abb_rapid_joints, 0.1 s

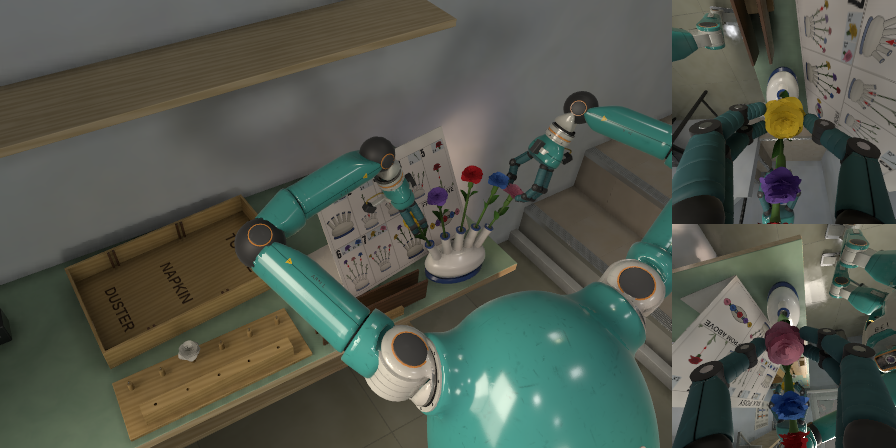R joints 132 95 -91 102 -44 79 32, 472 -240 224, -3 52 -86, -100 -3 2, 37, tips 0 -28 145, 12 24 146, -12 28 146. L joints 127 66 -72 108 -63 74 74, 463 35 224, 2 -42 -91, 100 3 1, 38, tips 0 29 145, 12 -27 146, -12 -24 146. Torso joints 379. Base. Camera -406 506 1159, 68 -22 -70, -32 -95 -1
T_ROB_R: MoveAbsJ [132.1,94.9,-91.2,102.4,-43.8,78.6,32.3], vmax, fine, tool0;
T_ROB_R: g_MoveTo 37.2;
T_ROB_R: Set_thumb [0.0,-27.9,145.2];
T_ROB_R: Set_index [11.5,24.5,146.2];
T_ROB_R: Set_middle [-11.5,28.3,146.3];
T_ROB_L: MoveAbsJ [126.6,66.2,-71.6,108.1,-62.7,73.8,73.9], vmax, fine, tool0;
T_ROB_L: g_MoveTo 37.7;
T_ROB_L: Set_thumb [0.0,29.4,144.7];
T_ROB_L: Set_index [11.5,-27.0,145.9];
T_ROB_L: Set_middle [-11.5,-23.7,146.1];
Set_torso [378.5];
Set_base [0.0,0.0,0.0];

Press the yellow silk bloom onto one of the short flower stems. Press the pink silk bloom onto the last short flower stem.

T_ROB_R: MoveAbsJ [131.9,95.0,-91.2,102.5,-43.9,78.4,32.3], vmax, fine, tool0;
T_ROB_R: g_MoveTo 22.4;
T_ROB_R: Set_thumb [0.0,-5.3,137.6];
T_ROB_R: Set_index [11.5,7.8,140.4];
T_ROB_R: Set_middle [-11.5,11.0,141.7];
T_ROB_L: MoveAbsJ [126.5,66.2,-71.7,108.2,-62.8,73.7,73.9], vmax, fine, tool0;
T_ROB_L: g_MoveTo 22.9;
T_ROB_L: Set_thumb [0.0,7.9,137.9];
T_ROB_L: Set_index [11.5,-11.4,141.9];
T_ROB_L: Set_middle [-11.5,-7.0,141.1];
Set_base [0.0,0.1,0.0];
